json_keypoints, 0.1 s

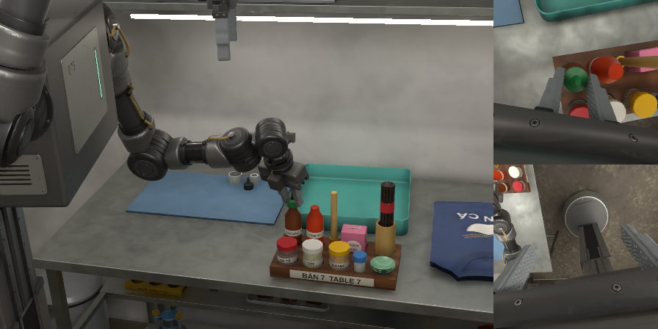R 385 33 657, 0 0 -100, 0 -100 0, 110. L 478 406 153, 20 32 -93, 85 -53 0, 29. Base. Camera 531 -1203 1004, -9 90 -42, 100 8 -5
{"right": {"points": [385.0, 32.8, 776.6, 385.0, 97.7, 656.5, 384.9, -32.3, 656.6]}, "left": {"points": [454.0, 367.7, 263.8, 498.8, 392.5, 152.6, 457.7, 418.5, 152.4]}, "base": [0.0, 0.0, 0.000]}

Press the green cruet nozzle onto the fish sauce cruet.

{"right": {"points": [385.1, 32.9, 776.5, 385.1, 97.8, 656.5, 385.0, -32.2, 656.6]}, "left": {"points": [454.1, 367.9, 254.7, 494.8, 395.3, 143.5, 462.0, 416.1, 143.4]}, "base": [0.2, 0.0, 0.000]}
